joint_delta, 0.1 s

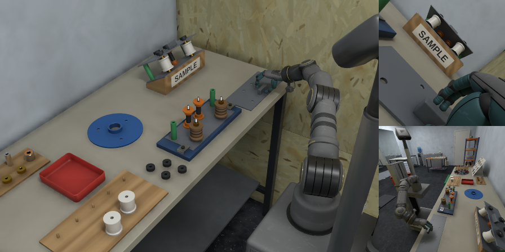R joints 68 66 12 44 55 54 -93, 482 -482 24, 39 0 -92, 92 0 39, 31, tips 13 17 104, 20 61 105, 5 61 105. Torso joints 480. Base. Camera -183 925 1012, 47 -64 -61, -82 -58 -2

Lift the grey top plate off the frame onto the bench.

R500485498504497505512505t500496500i500500500m500500500 B500500500
